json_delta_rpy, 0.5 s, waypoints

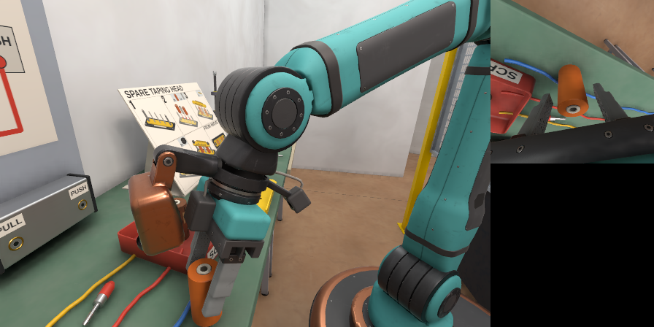R 478 327 57, 27 22 -94, -62 79 0, 64. Camera 377 552 303, 19 -92 -35, -98 -21 0

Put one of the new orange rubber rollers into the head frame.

{"arm": {"position": {"x": 0.0, "y": -0.1, "z": -0.3}, "rotation": {"roll": 0.2, "pitch": -0.2, "yaw": 0.0}, "grip": 0.13}}
